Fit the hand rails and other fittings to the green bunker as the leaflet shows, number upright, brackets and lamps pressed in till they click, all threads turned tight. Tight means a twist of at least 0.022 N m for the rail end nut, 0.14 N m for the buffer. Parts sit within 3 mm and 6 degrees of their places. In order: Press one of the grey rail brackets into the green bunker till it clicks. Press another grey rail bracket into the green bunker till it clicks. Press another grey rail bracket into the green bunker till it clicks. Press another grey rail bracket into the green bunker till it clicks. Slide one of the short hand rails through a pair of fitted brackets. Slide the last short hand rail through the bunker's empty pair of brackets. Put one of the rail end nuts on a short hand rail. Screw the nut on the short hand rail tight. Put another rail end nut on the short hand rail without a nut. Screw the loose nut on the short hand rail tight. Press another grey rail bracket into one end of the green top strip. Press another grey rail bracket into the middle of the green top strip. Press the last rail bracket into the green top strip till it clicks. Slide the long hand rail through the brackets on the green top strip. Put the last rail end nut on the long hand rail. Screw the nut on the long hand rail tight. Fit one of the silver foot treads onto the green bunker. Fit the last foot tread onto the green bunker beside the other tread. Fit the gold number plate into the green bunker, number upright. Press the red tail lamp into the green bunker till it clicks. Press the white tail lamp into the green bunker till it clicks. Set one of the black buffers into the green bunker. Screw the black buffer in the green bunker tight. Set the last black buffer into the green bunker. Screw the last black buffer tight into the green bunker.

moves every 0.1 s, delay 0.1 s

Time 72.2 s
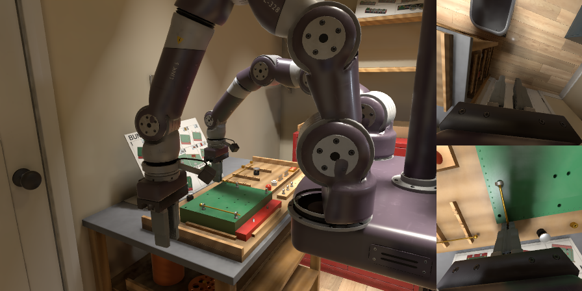C514 R498603529500600500446500416002e540503493 L475581386501600500455500411020e510464376

R516498488
R521498486500500499500
R521499486499500498500
R519499487497501496500
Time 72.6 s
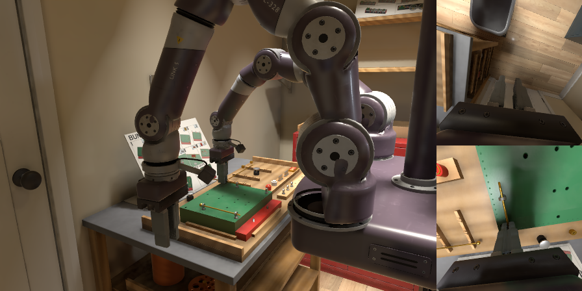C514 R504603525500600501446501416002e543498491 L475581386501600500455500411020e510464376

R515499489496500495500
R512498491497500496500
R509498494498500497500
R506498496498500498519
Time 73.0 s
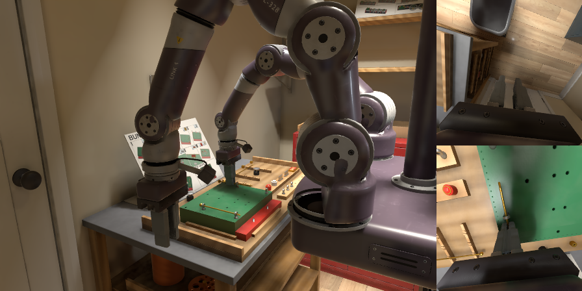C514 R511603520505600497446500416002e544496491 L475581387501600500455500411020e510464376

R503498498
R502499498500500499500
R501500499
R501499499
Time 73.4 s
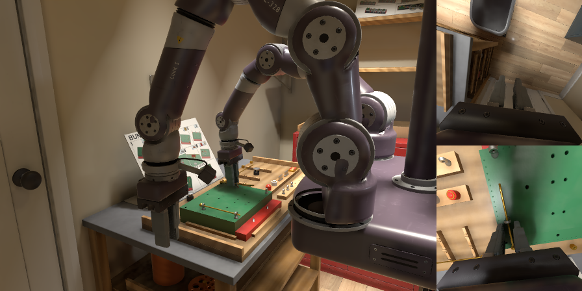C514 R512603520507600496446500416021e544495491 L475581386501600500455500411020e510464376

R504498497
R509498494
R515498490
R517498488499500499500
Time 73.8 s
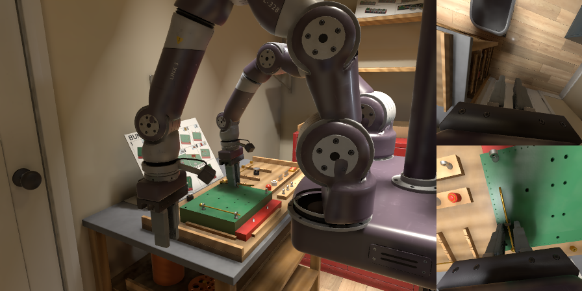C514 R514603518507600496446500416021e545494490 L475581386501600500455500411020e510464376

R514498490
R509499494
R505499497
hold
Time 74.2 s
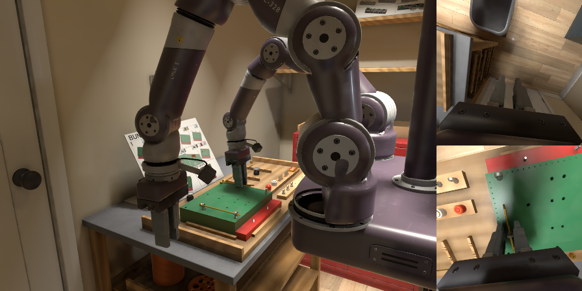C514 R520603515508600495446500416021e547491489 L475581386501600500455500411020e510464376

hold
R501499499500500500478
hold
hold
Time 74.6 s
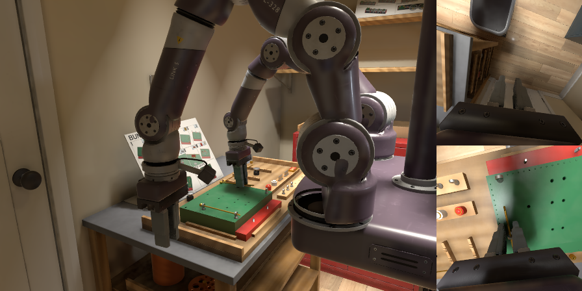C514 R520602514508600495446500416017e547491489 L475581386501600500455500411020e510464376

hold
hold
R502500498502500503500
R505500496504500505500
R507500495504500505500
